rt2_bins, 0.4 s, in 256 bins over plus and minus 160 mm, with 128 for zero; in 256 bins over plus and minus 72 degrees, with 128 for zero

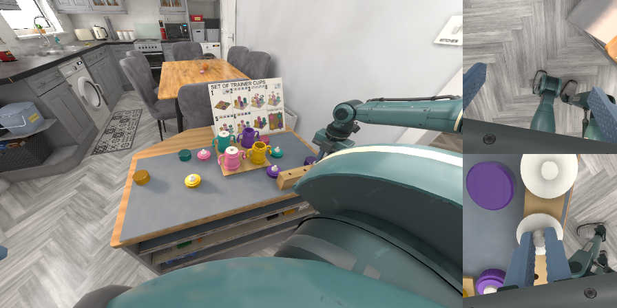R 215 -587 98, 0 0 -100, -100 3 0, 12. L 419 279 199, -1 1 -100, 11 -99 -1, 110. Base. Head -38 41. Camera 95 -52 512, 59 -47 -66, -62 -78 0

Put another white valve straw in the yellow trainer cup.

0 128 128 155 128 128 128 254 128 128 128 128 128 128 0 128 128 128 128 128
